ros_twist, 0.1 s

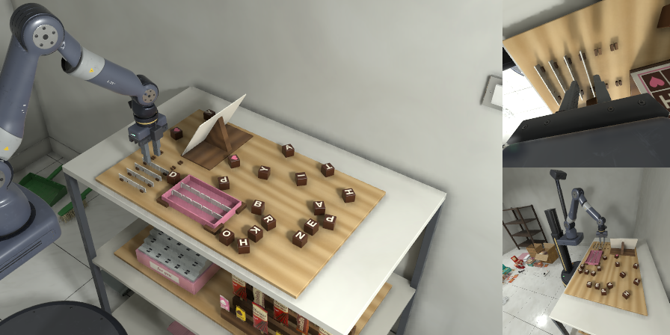R 486 -121 66, 0 0 -100, 100 -1 0, 30. Base. Camera -382 -1138 1085, 62 46 -63, 60 -80 0

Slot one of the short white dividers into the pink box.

twist: {linear: {x: 0.004, y: -0.013, z: -0.035}, angular: {x: 0.00, y: 0.00, z: 0.00}}
gripper: {position: 0.030}
cmd_vel: {linear: {x: 0.000, y: 0.000}, angular: {z: 0.00}}
